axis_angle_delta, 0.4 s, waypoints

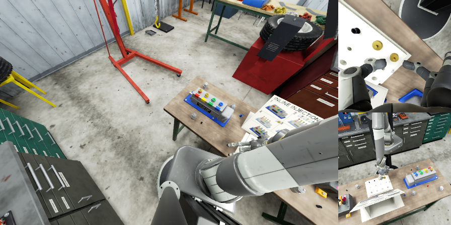R 304 -255 57, 1 -1 -100, -26 97 -1, 39, tips 0 -32 158, 30 125 156, 0 30 160, -30 124 157. Base. Camera 2 180 819, 46 17 -87, 35 -94 0

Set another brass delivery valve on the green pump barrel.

position: 0.0 0.0 -1.5; rotation: -0.97 -0.22 0.07 0.1; gripper: 3.8; thumb: 0.0 0.0 0.0; index: 0.0 0.0 -0.1; middle: 0.0 0.0 0.0; ring: 0.0 0.1 0.0
base: 0.0 0.0 0.0
